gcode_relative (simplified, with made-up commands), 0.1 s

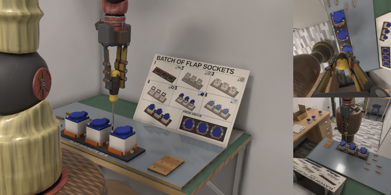R 507 168 257, 0 0 -100, 98 -21 0, 31. Camera -309 -507 559, 79 53 -31, 57 -82 5

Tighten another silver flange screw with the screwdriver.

G91 G1 X0.0 Y0.0 Z0.0 A0.0 B0.0 C11.5 S21.6
